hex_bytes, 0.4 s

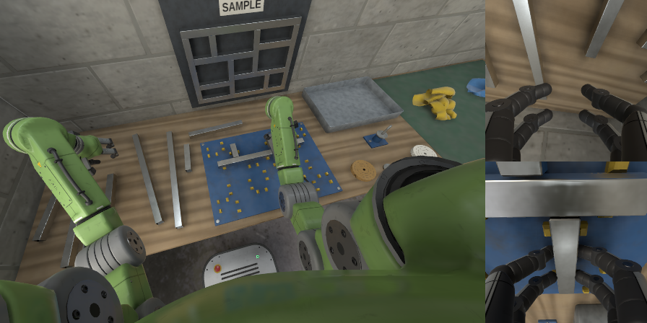R 219 661 489, 37 92 10, -27 0 96, 22, tips 18 -19 146, 18 19 146, -18 19 146, -18 -20 146. L -493 531 341, -21 90 39, -89 0 -46, 35, tips 18 25 146, 18 -25 146, -18 -25 146, -18 25 146. Base. Camera 683, 0 86 51, 100 0 0

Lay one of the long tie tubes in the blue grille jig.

7A080670A800800800C117FF7A980380084F80480085F8068007B0806885C3093D89684C94BB96800800800800800800800800800800800800800800800
